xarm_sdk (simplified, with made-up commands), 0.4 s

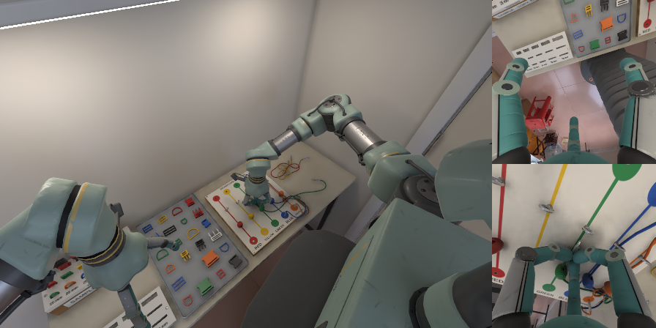R 442 -267 785, 0 0 -100, -25 -97 0, 3, tips 0 -12 132, 4 4 133, -9 5 132. L 405 171 1070, 0 0 -100, 0 -100 0, 142, tips 0 82 147, 71 -41 147, -71 -41 147. Base. Camera 159 149 1537, 43 -54 -73, -78 -62 -1
right.set_servo_cartesian([442.3, -266.9, 784.6, 179.9, 0.0, -14.2])
right.set_gripper_position(16)
right.move_thumb(0.0, -11.9, 132.4)
right.move_index(4.2, 4.4, 132.7)
right.move_middle(-8.5, 5.3, 132.1)
left.set_servo_cartesian([404.9, 171.3, 1070.4, -180.0, 0.1, 0.0])
left.set_gripper_position(850)
left.move_thumb(0.0, 82.0, 146.6)
left.move_index(71.1, -41.1, 146.5)
left.move_middle(-71.1, -41.0, 146.5)
base.move(0.0, 0.0, 0.0)

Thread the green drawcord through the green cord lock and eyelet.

right.set_servo_cartesian([449.1, -266.3, 783.6, 179.9, 0.0, -18.8])
right.set_gripper_position(3)
right.move_thumb(0.0, -8.2, 130.7)
right.move_index(-0.1, 0.0, 128.6)
right.move_middle(-5.6, 3.2, 129.7)
left.set_servo_cartesian([404.8, 171.3, 1070.4, -179.9, 0.2, 0.0])
